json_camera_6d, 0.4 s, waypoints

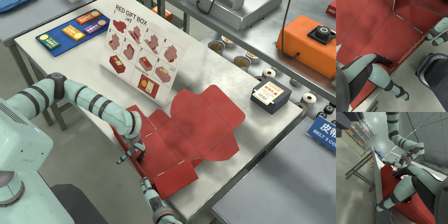R -68 280 1091, -20 6 98, -34 -94 -1, 81, tips 13 -10 103, 18 89 104, 4 90 105. L -138 177 1176, -48 75 45, -70 -2 -72, 81, tips 13 10 103, 18 -89 104, 4 -87 106. Base. Camera 1870, -1 -62 -78
{"right": {"position": [-0.068, 0.280, 1.091], "rotation": [-0.919, 0.335, -0.207, -0.341, -0.940, -0.007], "gripper": 0.081, "thumb": [0.013, -0.010, 0.103], "index": [0.018, 0.089, 0.104], "middle": [0.004, 0.090, 0.105]}, "left": {"position": [-0.138, 0.177, 1.176], "rotation": [0.532, 0.658, -0.533, -0.696, -0.019, -0.718], "gripper": 0.081, "thumb": [0.013, 0.010, 0.103], "index": [0.018, -0.089, 0.104], "middle": [0.004, -0.087, 0.106]}, "base": [0.000, 0.000, 0.000]}

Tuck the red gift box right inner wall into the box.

{"right": {"position": [-0.067, 0.280, 1.092], "rotation": [-0.921, 0.330, -0.208, -0.336, -0.942, -0.005], "gripper": 0.081, "thumb": [0.013, -0.011, 0.104], "index": [0.018, 0.090, 0.105], "middle": [0.002, 0.088, 0.105]}, "left": {"position": [-0.140, 0.182, 1.180], "rotation": [0.531, 0.657, -0.535, -0.685, -0.039, -0.728], "gripper": 0.081, "thumb": [0.013, 0.010, 0.104], "index": [0.018, -0.089, 0.104], "middle": [0.004, -0.106, 0.100]}, "base": [0.000, 0.000, 0.000]}
